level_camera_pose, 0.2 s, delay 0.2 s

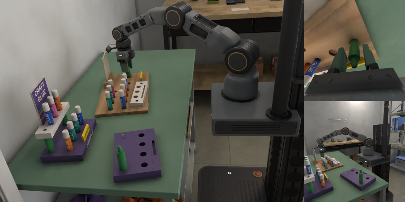R -191 610 1444, 0 100 0, 31 0 95, 40. Base. Camera 678, -5 49 87, 100 10 0
R452652611500600500531500595040 B500500500

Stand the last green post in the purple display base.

R452655611500600501531499595020
